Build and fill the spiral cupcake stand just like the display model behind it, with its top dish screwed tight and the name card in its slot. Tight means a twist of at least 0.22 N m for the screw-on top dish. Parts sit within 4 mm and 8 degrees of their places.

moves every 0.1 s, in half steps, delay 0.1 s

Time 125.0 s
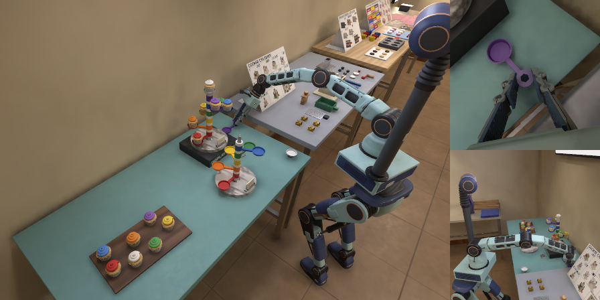C540 R525738605450584480463500593028e624648568

R503454492500496498500
R503440477501484496500
R504426459505472491500
R507420434506462487500
R510418416508454487500
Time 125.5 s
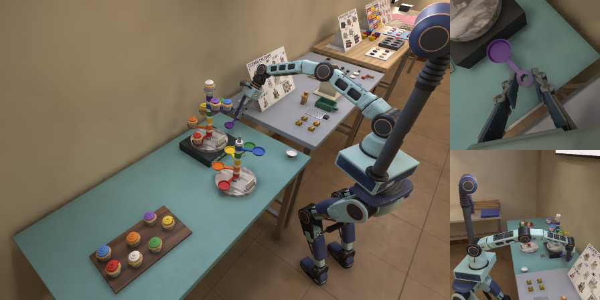C540 R526722598457587476450499587028e624638565

R511422404508454487500
R512422397507454489500
R509426394507458491500
R509428394505460493500
R507428392505464493500
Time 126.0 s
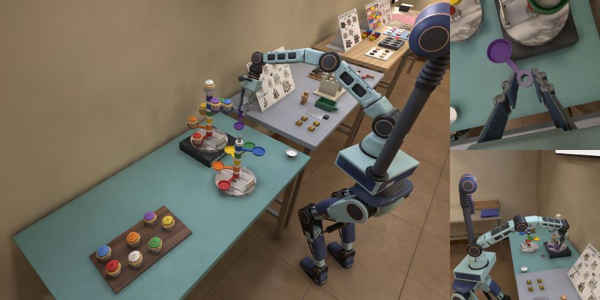C540 R529701572477592470420499560028e621622554

R505430394503468495500
R503430393500470498500
R503430393498470500500
R501432395496474501500
R499434393494478501500
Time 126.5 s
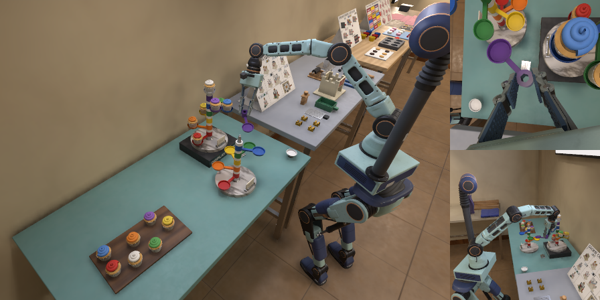C540 R531682543488593467406500534028e622608541

R495436390490482501500
R491440390488484502500e493486463
R482446385486486502500
R474456385486488502500
R471472393484492502500
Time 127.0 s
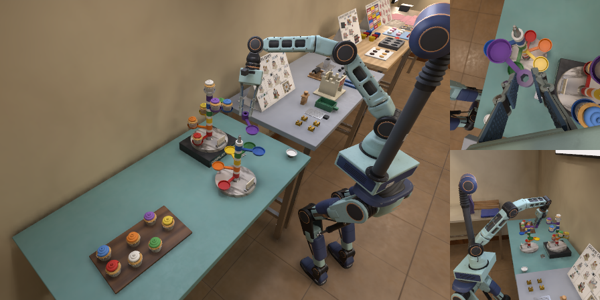C540 R529666513492590457402501519028e621602531

R470486403484496504500
R478498418488498504500
R487504435490500503500
R494506454
R496506470
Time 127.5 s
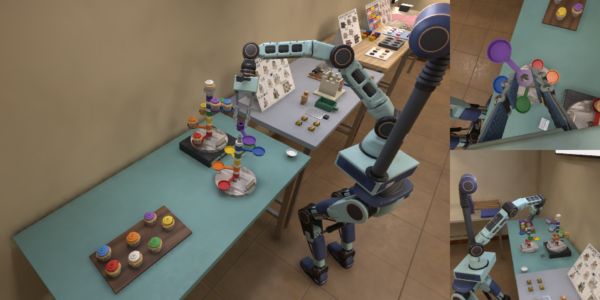C540 R523664490492585447401500516028e616604525

R498504482498500500500
hold
hold
hold
hold
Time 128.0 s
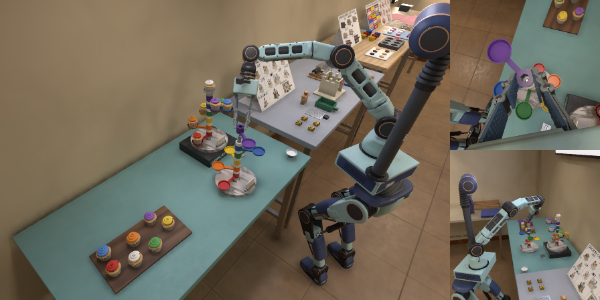C540 R523665487492584447401500516028e616604524

R500506500
R502514500
R502518500
R500518500
R500520500502500500500
R500522500
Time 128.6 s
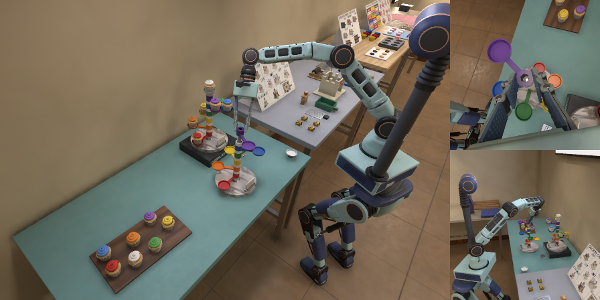C540 R523668487492584446401500516028e616604525

R500522500
R500522500
R500522500
R500522500
R500518500
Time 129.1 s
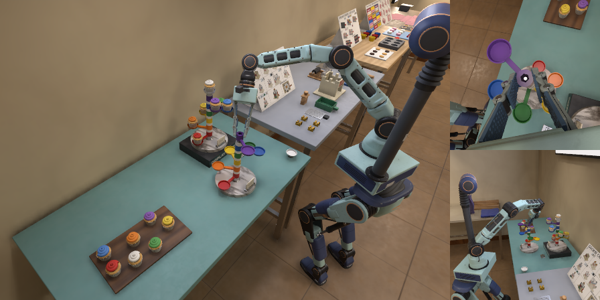C540 R523674487492585447401500516028e616605525

R500516500500500500520
R500510500
hold
hold
hold
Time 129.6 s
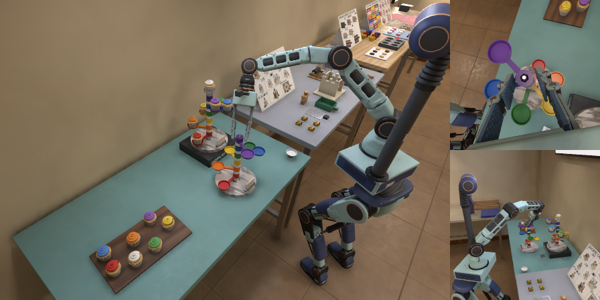C540 R523678487492585447401500516048e615606526

hold
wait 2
R502492512
R506480525500502500500
R510468541500506500500
R515458550502510500500
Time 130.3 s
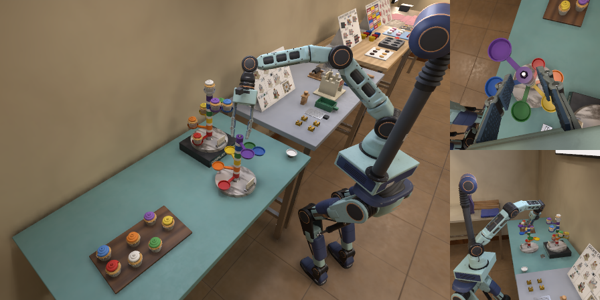C540 R523676489491585447401500516049e616605527

R523450561504518499500
R532444568506522497526
R544444569506524497500
R556450565504524497500
R565460562504524497500
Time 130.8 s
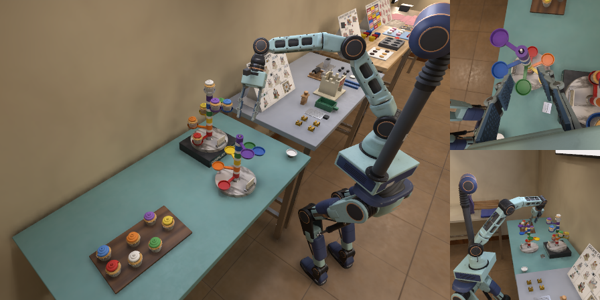C540 R531662506483586453406500533055e629595529

R570470565506522497500
R572480569505522495500
R572492569503522495500
R565508564503520495500
R558522554503518495500
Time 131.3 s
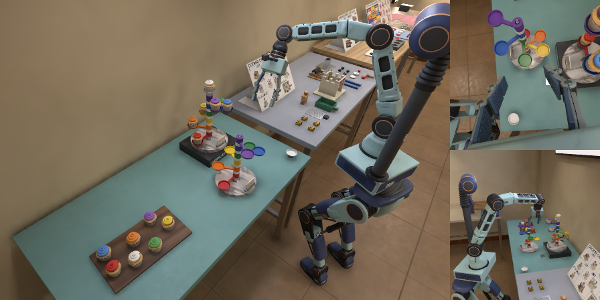C540 R550655524475588461416500554074e649582525

R542536541503514495500
R526542525504510497500
R514540514502506498500
R509528509
R505516505
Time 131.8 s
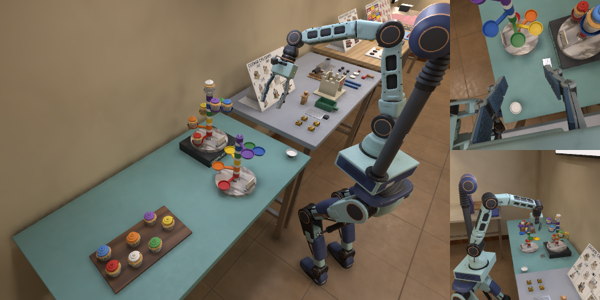C540 R560664534472590466423500563075e656579523

R502506502502500500500
hold
R500498498
hold
B500501500
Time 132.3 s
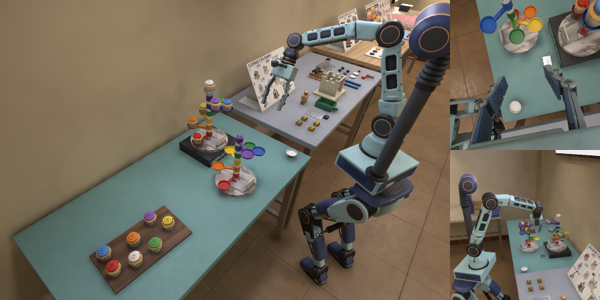C540 R560666535472590466423500564075e656579523

B499503500
B498506500
B496508500
B495510500
B495512500
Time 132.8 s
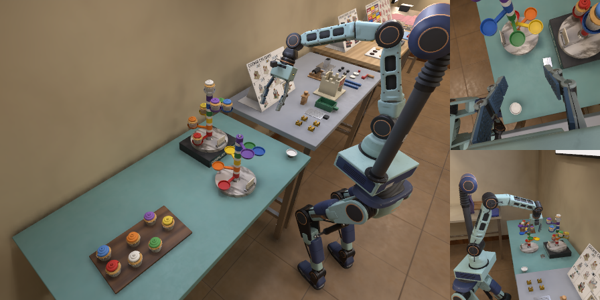C540 R559666533472590466423500564074e655579521

B494515500
B493517500
B493519500
B492521499
B491523499
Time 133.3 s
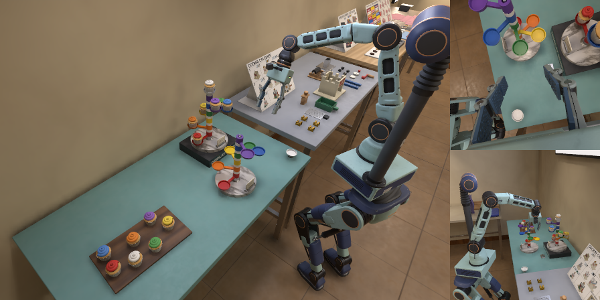C540 R553666526472590466423500564075e649579514

B490525500
B489526500
B488528500
B488530500
B488532500
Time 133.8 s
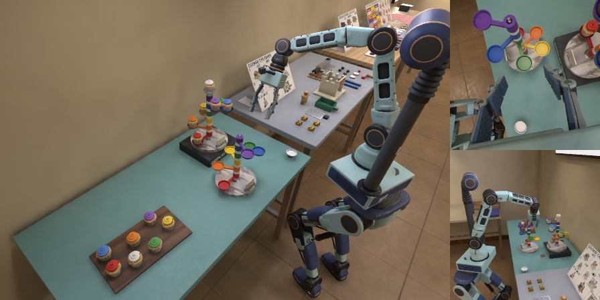C540 R544666514472590466423500564075e640579502

B487533499
B486534499
B485536500
B485537500
B485537500
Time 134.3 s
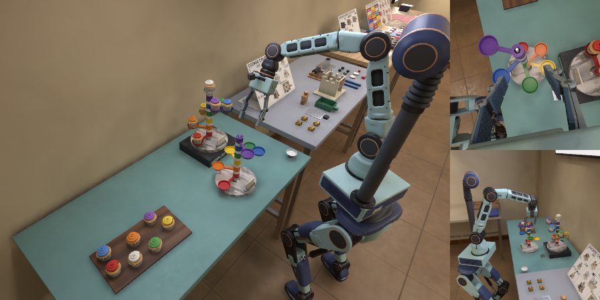C540 R532666499472590466423500564074e628579487

B485537500
B484539499
B484539499
B484540500
B484540500
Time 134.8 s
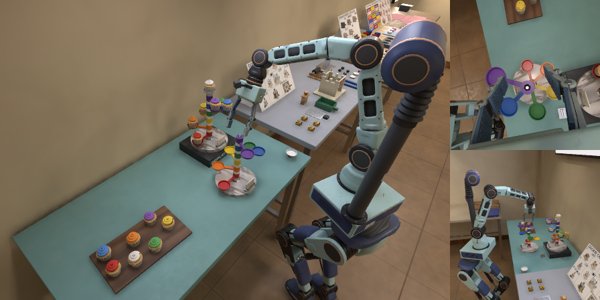C540 R518666481472590466423500564075e614579469

B484541500
B484541499
B484540499
B484540500
B484539500
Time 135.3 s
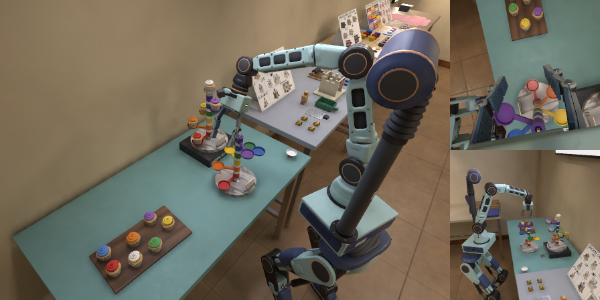C540 R503666463472590467423500564075e599579451

B484539500
B485538499
B485537499
B485537500
B486535500
